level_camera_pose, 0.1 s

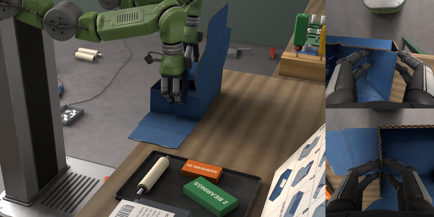R 45 600 1207, 8 100 -3, 37 0 93, 0, tips 18 -2 143, 18 11 143, -18 6 143, -18 -8 143. L 81 592 1417, -8 97 -21, 36 23 90, 59, tips 19 47 146, 18 -28 146, -18 -29 147, -18 44 147. Base. Camera 1409, 0 46 89, 100 -1 0
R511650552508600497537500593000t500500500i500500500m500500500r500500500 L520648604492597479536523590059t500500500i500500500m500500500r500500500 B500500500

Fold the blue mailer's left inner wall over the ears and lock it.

R511651552508600497537500593000t500510495i500486494m500488494r500512494 L520650604495599487537514592046t500494500i500508498m500508498r500492499
